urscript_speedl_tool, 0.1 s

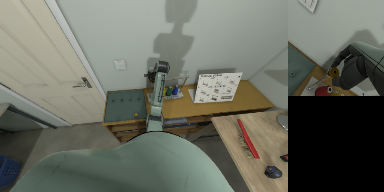R 63 586 599, 0 100 3, -20 -3 98, 10, tips 10 37 148, 29 77 150, 8 53 84, -13 50 74. Base. Head 24 54. Camera 865, 0 81 59, 100 0 0

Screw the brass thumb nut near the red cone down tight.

speedl(in_tool([0.000, 0.000, 0.000, 0.00, 0.00, 0.00]), a=5)
rq_move(255)
set_thumb([0.015, -0.004, 0.000])
set_index([-0.015, 0.003, -0.002])
set_middle([0.000, 0.000, 0.000])
set_ring([0.000, 0.000, 0.000])
set_base([0.000, 0.000, 0.00])
set_head([0.00, 0.00])
